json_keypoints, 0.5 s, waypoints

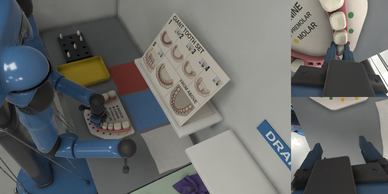R 339 -263 139, 2 36 -93, 100 -5 0, 94. L 294 -44 53, 0 0 -100, -70 -71 0, 21. Base. Camera 163 -695 1252, 30 50 -81, 92 -38 10
{"right": {"points": [336.5, -306.2, 251.0, 282.1, -260.2, 138.9, 395.9, -266.3, 139.0]}, "left": {"points": [293.5, -43.7, 173.2, 279.4, -58.2, 53.2, 307.8, -29.2, 53.2]}, "base": [0.0, 0.0, 0.000]}

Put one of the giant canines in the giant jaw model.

{"right": {"points": [337.4, -306.8, 250.5, 282.8, -260.6, 138.5, 396.6, -266.8, 138.6]}, "left": {"points": [293.8, -43.7, 170.0, 272.6, -65.3, 50.0, 314.8, -22.1, 50.0]}, "base": [0.1, 0.1, 0.000]}
